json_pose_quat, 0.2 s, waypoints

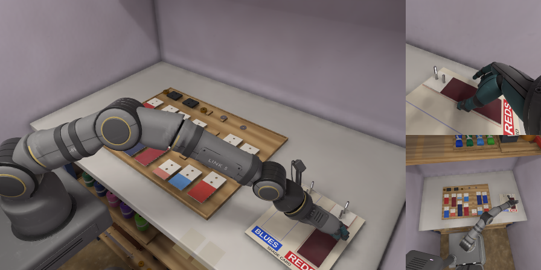R 465 -547 43, 49 -6 -87, -10 -100 2, 43, tips 13 1 105, 13 76 105, 5 37 62. Base. Camera -22 -612 651, 58 53 -62, 65 -76 -4
{"arm": {"position": [0.465, -0.547, 0.043], "rotation": [0.020, 0.966, -0.045, 0.255], "gripper": 0.043, "thumb": [0.013, 0.001, 0.105], "index": [0.013, 0.076, 0.105], "middle": [0.005, 0.037, 0.062]}, "base": [0.000, 0.000, 0.000]}

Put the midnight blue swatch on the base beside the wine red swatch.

{"arm": {"position": [0.464, -0.522, 0.070], "rotation": [0.019, 0.967, -0.045, 0.251], "gripper": 0.040, "thumb": [0.013, 0.000, 0.105], "index": [0.013, 0.075, 0.105], "middle": [0.005, 0.037, 0.063]}}
